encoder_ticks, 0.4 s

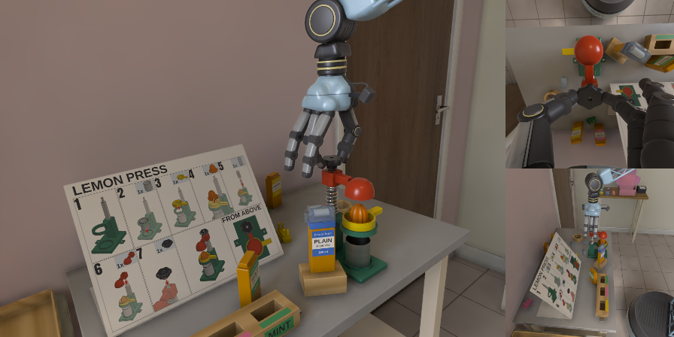R joints 37 44 62 98 -42 65 -69, 728 58 247, 0 0 -100, -28 96 0, 38, tips 0 -31 175, 30 94 176, 0 30 177, -30 94 176. Torso joints 556. Base. Camera 80 383 456, 93 -21 -30, -24 -97 -8
2466,2546,2751,3166,1568,2783,1268,38,0,-31,175,30,94,176,0,30,177,-30,94,176,556,0,0,2048

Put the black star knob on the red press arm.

2402,2486,2634,3166,1666,2735,1705,23,0,-9,167,30,94,177,0,-5,163,-30,94,176,557,0,0,2048
